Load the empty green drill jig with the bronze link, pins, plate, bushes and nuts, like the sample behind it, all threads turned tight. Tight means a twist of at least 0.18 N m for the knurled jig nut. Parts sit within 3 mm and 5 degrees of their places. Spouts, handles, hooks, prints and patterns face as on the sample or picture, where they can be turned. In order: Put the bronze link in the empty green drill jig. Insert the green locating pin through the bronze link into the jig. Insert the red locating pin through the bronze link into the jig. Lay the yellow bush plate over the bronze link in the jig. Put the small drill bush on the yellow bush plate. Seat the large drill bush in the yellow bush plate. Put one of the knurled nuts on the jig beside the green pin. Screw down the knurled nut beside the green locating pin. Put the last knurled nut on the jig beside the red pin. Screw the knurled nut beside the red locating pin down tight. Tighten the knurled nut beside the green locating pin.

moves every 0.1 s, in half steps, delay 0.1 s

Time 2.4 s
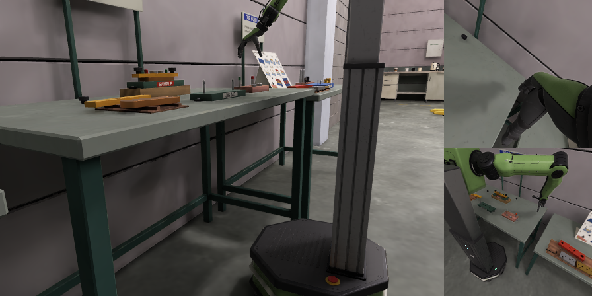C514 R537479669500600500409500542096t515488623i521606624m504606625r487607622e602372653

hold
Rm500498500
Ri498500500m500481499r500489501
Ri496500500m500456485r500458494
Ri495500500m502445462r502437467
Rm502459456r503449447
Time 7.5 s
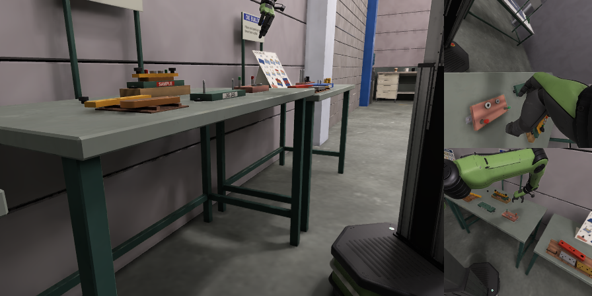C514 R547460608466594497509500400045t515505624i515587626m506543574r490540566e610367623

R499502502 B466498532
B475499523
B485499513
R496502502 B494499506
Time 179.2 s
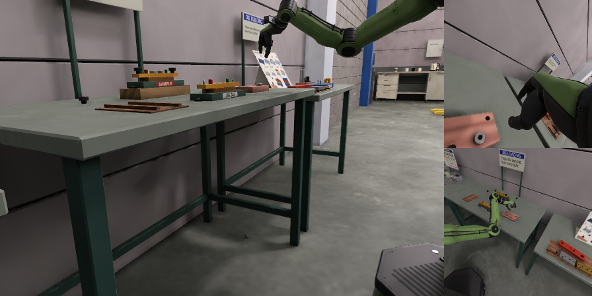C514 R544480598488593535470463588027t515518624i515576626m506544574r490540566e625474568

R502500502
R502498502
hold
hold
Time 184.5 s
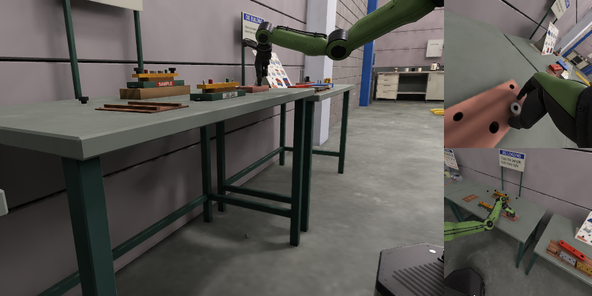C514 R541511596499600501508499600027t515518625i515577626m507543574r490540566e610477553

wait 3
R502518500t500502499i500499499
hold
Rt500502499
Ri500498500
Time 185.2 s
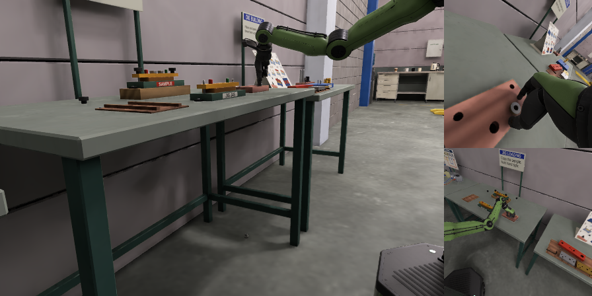C514 R541512596499600500508500600027t515518624i515577625m507543574r490540566e610477553

hold
R500518500i500497501
R500520498t500503501
Ri500496501
R500522500497500496500i500496500
R500522500t500501500
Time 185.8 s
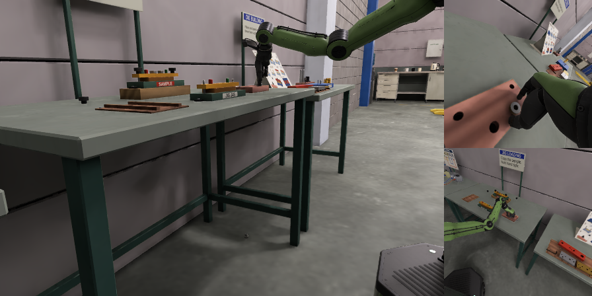C514 R541512596499600501508499600026t515520624i515577626m507543574r490540566e611478553

Ri500495499
hold
Rt500501500
Ri500495500
hold
R500522498t501500500
R500524498
R499526496499498496500i501494500
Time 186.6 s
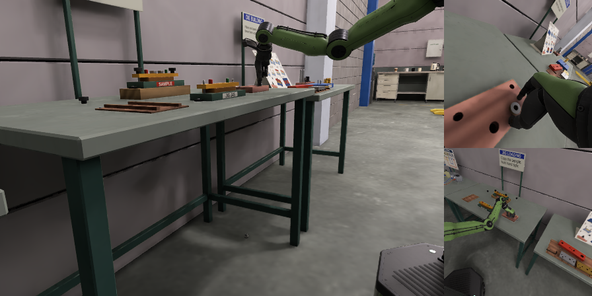C514 R541512596499600501508500600026t515519624i515576625m507543574r490540566e610477553

hold
R498526498497500496500
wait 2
Rt500499501
Ri501493499
hold
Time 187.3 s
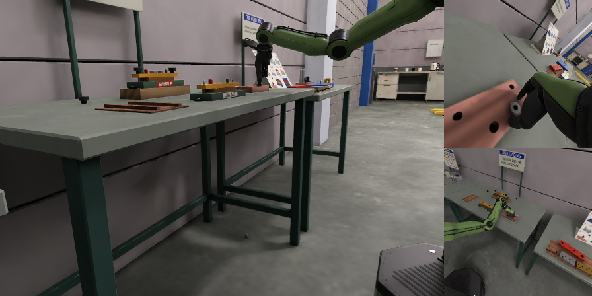C514 R541512596499600501508499600026t515519624i515576626m507543574r490540566e611478553

hold
R497528496499498496500
R497530496i500499500
Rt502497500
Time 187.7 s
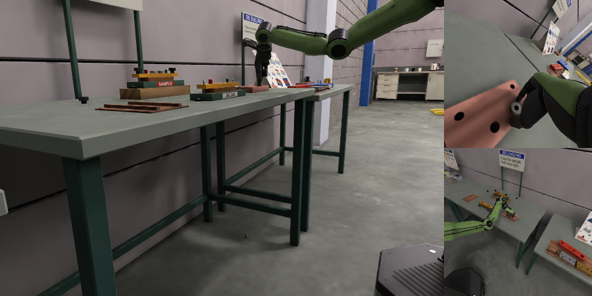C514 R540512596499600500508500600022t514520624i515571625m507543574r490540566e610477553

Ri500501500
Rt502496500
Ri500502501
Rt503495501i500502501
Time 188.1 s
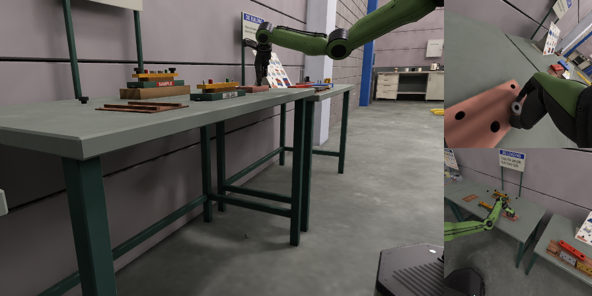C514 R540512596499600500507500600022t514520624i515572624m507543574r490540566e610477553

R500530498499498496500i500503501
hold
Rt503494501i499504501
Ri499505501
R500532498t503493502i499506502
R500534498499502496500t504493502
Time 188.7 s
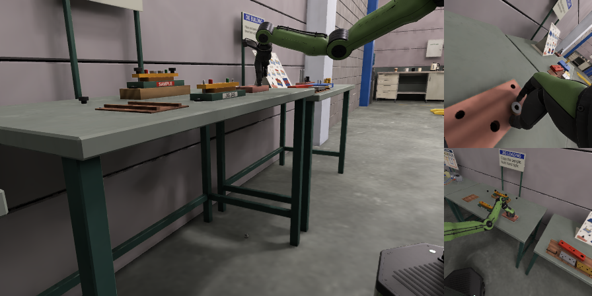C514 R540512596499600500506500600023t514520624i515572625m507543574r490540566e610477553

R502534500i500507501
hold
Ri499508500
Rt503494500
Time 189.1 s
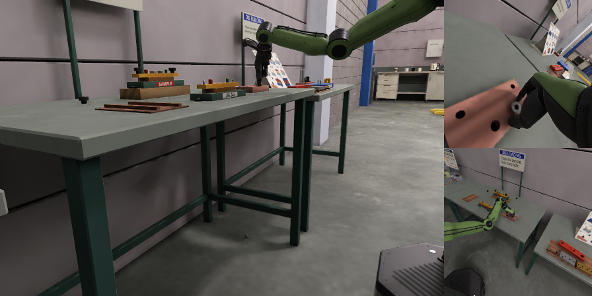C514 R540512595499600500507500600025t515518625i515573625m507543574r490540566e610477553

Ri499508501
Ri499509501
hold
hold
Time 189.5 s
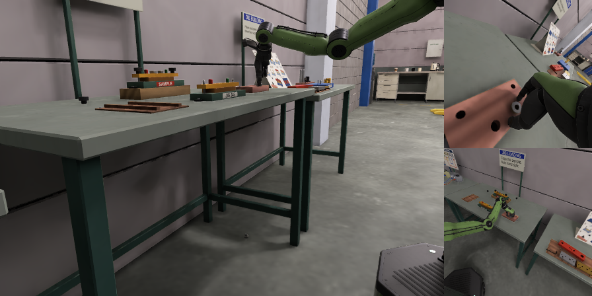C514 R540512595498600500507500600027t516517624i515574625m507543574r490540566e610477553

R500526502i499509501
R500518502t502496501
R500510502t501497501i499510501
R500502502
